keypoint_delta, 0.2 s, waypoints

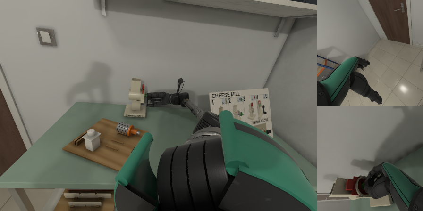R -16 348 799, -100 6 4, 6 39 92, 19, tips 16 32 124, 22 65 125, 3 67 125, -13 61 122, -28 63 109. L -428 -16 -172, 0 100 0, 95 0 -30, 96, tips 15 12 123, 21 -106 124, 4 -106 125, -13 -107 122, -28 -104 102. Base. Head -73 26. Camera 478, 5 46 89, 99 -11 0

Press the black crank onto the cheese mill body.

R499500500500505513499494486t503534484i498481493m501486494r500500500 L500500500 B500500500
